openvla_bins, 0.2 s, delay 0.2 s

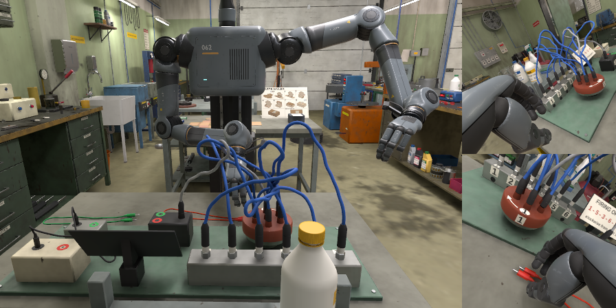R 37 145 974, 12 96 25, -20 27 -94, 21, tips 17 27 124, 25 65 124, 6 65 125, -13 40 67. L 431 3 866, -39 91 12, 51 10 85, 24, tips 16 -27 124, 25 -67 125, 6 -67 125, -13 -41 66. Base. Camera 473, -1 -96 -28

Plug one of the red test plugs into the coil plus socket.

128 128 128 128 128 128 57 128 128 128 128 128 128 128 128 128 128 128 128 128 128 128 128 128 128 63 128 128 128 128 128 128 128 128 128 128 128 128 128 128 128
